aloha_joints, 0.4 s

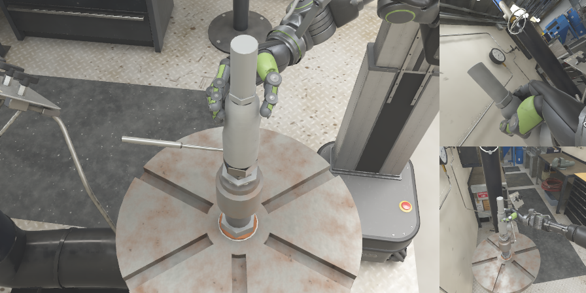R joints 156 -17 -55 114 -35 35 145, 517 -450 388, 99 9 -10, 9 -100 0, 50, tips 16 18 113, 25 88 113, 7 81 114, -11 84 112, -28 87 96. Torso joints 794. Camera 911 -417 868, -56 -9 -83, -14 99 -2
[2.730, -0.302, -0.959, 1.998, -0.604, 0.618, 2.525, 0.60, 0.016, 0.018, 0.113, 0.025, 0.088, 0.113, 0.007, 0.081, 0.114, -0.011, 0.084, 0.112, -0.028, 0.087, 0.096, 0.794]

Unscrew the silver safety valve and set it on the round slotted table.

[2.730, -0.303, -0.959, 1.999, -0.604, 0.618, 2.525, 0.53, 0.016, 0.021, 0.113, 0.025, 0.082, 0.114, 0.007, 0.081, 0.114, -0.011, 0.083, 0.112, -0.028, 0.088, 0.096, 0.794]
